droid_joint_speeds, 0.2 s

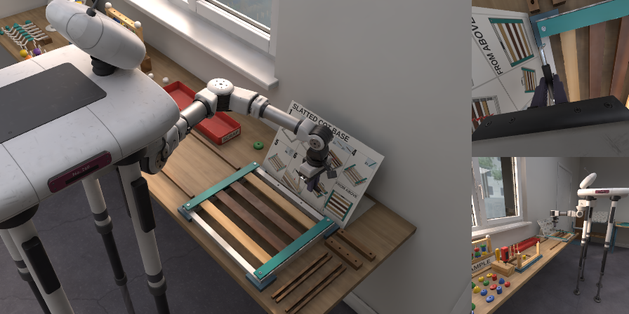R joints -20 88 97 95 93 83 15, 717 -248 138, 1 0 -100, -100 1 -1, 13. Torso joints 659. Base. Camera -230 -895 1310, 49 54 -68, 74 -67 0

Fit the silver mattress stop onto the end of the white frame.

[-0.58, -0.01, 0.12, 0.37, 0.07, -0.10, 0.19, 1.00, 0.000, 0.000, 0.000, 0.00]
